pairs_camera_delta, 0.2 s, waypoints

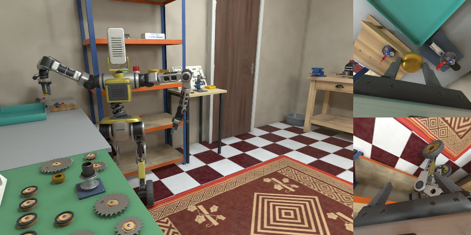R -23 116 1915, -32 88 36, -28 27 -92, 110. L -1072 -204 1846, 2 96 27, -86 -12 49, 56. Base. Camera 1244, -2 -96 -28

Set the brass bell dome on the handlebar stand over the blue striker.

R: position x=+0 y=+0 z=+0 | L: position x=-46 y=-11 z=+17 rotation rx=-0.3 ry=-20.4 rz=-5.1 grip=-10 | base forward=+0 left=+0 turn_left=+0.0
